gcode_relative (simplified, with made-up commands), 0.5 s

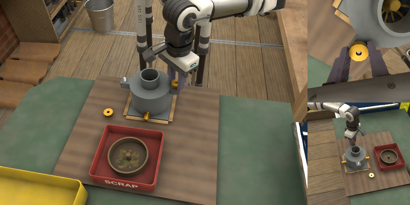R 671 18 125, 0 -1 -100, -73 -68 0, 29. Camera 1198 7 665, -64 -7 -77, -7 100 -3

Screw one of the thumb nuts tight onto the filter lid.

G91 G1 X0.0 Y0.0 Z0.0 A0.0 B0.0 C-3.0 S42.9
